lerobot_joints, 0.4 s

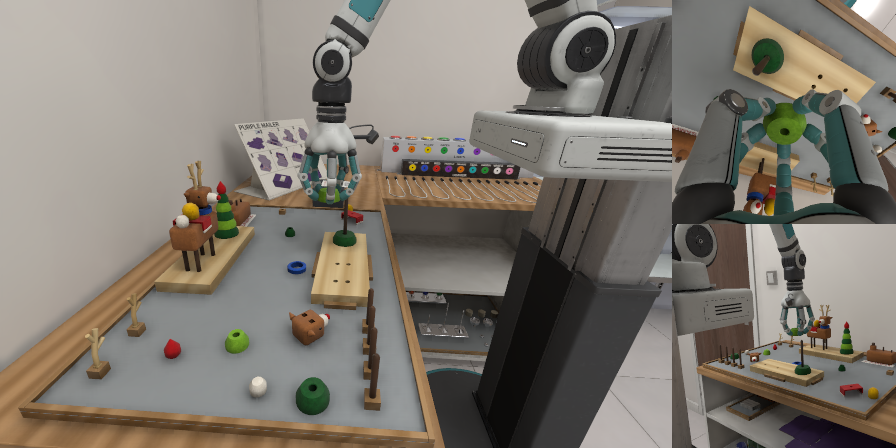R joints -3 26 124 0 30 -59, 490 26 1048, 1 0 -100, 47 88 1, 45, tips 0 -29 146, 28 -9 146, 18 26 146, -19 25 146, -29 -10 146. Torso joints 860. Base. Camera 444 677 1249, 4 -92 -39, -100 -6 3
{"j1.pos": -3.3, "j2.pos": 25.5, "j3.pos": 123.9, "j4.pos": 0.3, "j5.pos": 30.0, "j6.pos": -58.9, "grip.pos": 29, "thumb_x.pos": 0.0, "thumb_y.pos": -29.0, "thumb_z.pos": 146.2, "index_x.pos": 28.4, "index_y.pos": -9.2, "index_z.pos": 145.7, "middle_x.pos": 18.2, "middle_y.pos": 25.6, "middle_z.pos": 146.4, "ring_x.pos": -18.8, "ring_y.pos": 25.4, "ring_z.pos": 146.1, "little_x.pos": -28.6, "little_y.pos": -9.7, "little_z.pos": 146.2, "t1.pos": 859.6, "forward.pos": 0.0, "left.pos": 0.0, "turn_left.pos": 0.0}

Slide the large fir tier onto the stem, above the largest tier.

{"j1.pos": 3.4, "j2.pos": 21.4, "j3.pos": 130.1, "j4.pos": -0.2, "j5.pos": 28.2, "j6.pos": -65.1, "grip.pos": 19, "thumb_x.pos": 0.0, "thumb_y.pos": -18.0, "thumb_z.pos": 141.6, "index_x.pos": 14.5, "index_y.pos": -4.6, "index_z.pos": 139.6, "middle_x.pos": 8.1, "middle_y.pos": 11.4, "middle_z.pos": 139.0, "ring_x.pos": -9.3, "ring_y.pos": 12.6, "ring_z.pos": 139.5, "little_x.pos": -14.8, "little_y.pos": -4.6, "little_z.pos": 140.2, "t1.pos": 859.6, "forward.pos": -0.1, "left.pos": 0.0, "turn_left.pos": 0.0}
